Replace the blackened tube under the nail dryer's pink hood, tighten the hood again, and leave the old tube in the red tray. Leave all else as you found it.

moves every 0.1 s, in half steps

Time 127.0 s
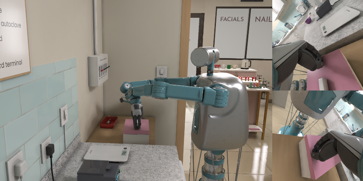C512 R502633659500600500569500428019t515529624i521563625m504564625e546580703 L499633613500600500476500597018t516470624i521437625m504437625e532569580

R500500500500504500500t501516496i500491497m500494498 L502498499500504500500m501508497
R499500498500526500500t501516496i500490497m500493498e511494533 L500498500500526500500e501484493
R501500497501554502500t501516495m501493497 L500500500500552500500t501479493
R501500497501582502500t501518494i499489496m501492497 L500500500500580500500e498462466
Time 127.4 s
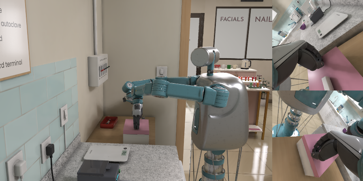C512 R502633659499600500548501412018t515530624i521562625m504563625e548580709 L499633613500600500501500600017t516470624i521437625m504437625e532567579

R498502496500600500500t501520494i499488496 L500500500500600500500
R498502496500608500500t502522492i499487495m500491496e550484589 L500500500500608500500
R498500496498608501500 L500500500500608500500
R497500497498598501500m500491497e538452553 L500500500500596500500
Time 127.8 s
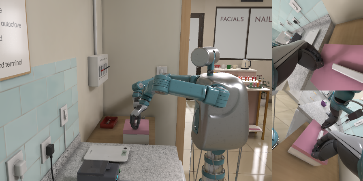C512 R502633658499600501476501403017t516530624i521561625m504563625e557577727 L499633613500600500570500572017t516470624i521438625m504437625e532559567

R497500497498586501500t501522492 L500500500500584500500
R497500497499578498500 L499500498500576500500
R497500497497574499500e503450497 L499500498500572500500
R497502497500572500500 L499500498500570500500
